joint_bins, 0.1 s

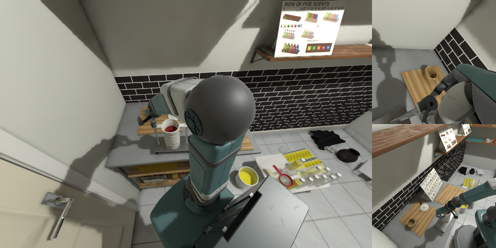R joints 6 -3 134 13 0, 485 -31 1064, 0 0 -100, 99 -11 0, 15, tips 14 26 124, 15 66 125, 7 45 69. Torso joints 649. Base. Head -39 49. Camera 1 123 1598, 51 -42 -75, -63 -77 0

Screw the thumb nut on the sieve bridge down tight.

128 128 128 128 128 48 128 125 128 128 131 128 128 128 128 128 128 128 128 128 128
